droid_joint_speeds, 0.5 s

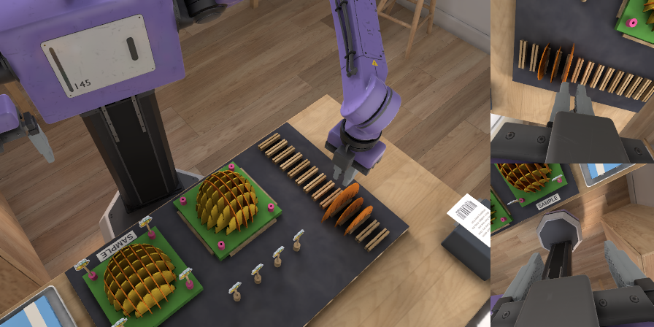R joints 153 59 61 127 91 116 -157, 340 -199 302, 0 0 -100, 0 -100 0, 94. L joints 139 46 27 92 -33 -83 -24, 532 349 152, -1 0 -100, -94 -34 1, 12. Torso joints 762. Base. Camera 847 -24 847, -51 24 -82, 44 90 -1

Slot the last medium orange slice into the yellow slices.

[0.00, 0.00, 0.00, 0.00, 0.00, 0.00, 0.00, 0.00, -0.13, 0.03, 0.05, -0.06, -0.09, 0.06, -0.18, 0.87, 0.000, 0.000, 0.000, 0.000]
